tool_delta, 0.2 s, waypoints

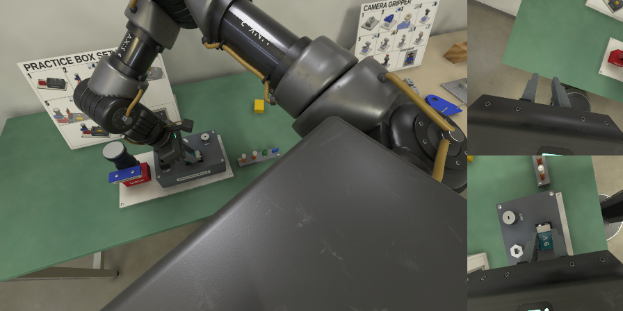R -129 512 319, 42 90 13, 30 0 -95, 25. L -586 392 -9, -18 89 41, 92 0 40, 27. Head -41 58. Camera 621, 0 85 53, 100 0 0

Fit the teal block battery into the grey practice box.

R499500504500500500475 L500500500
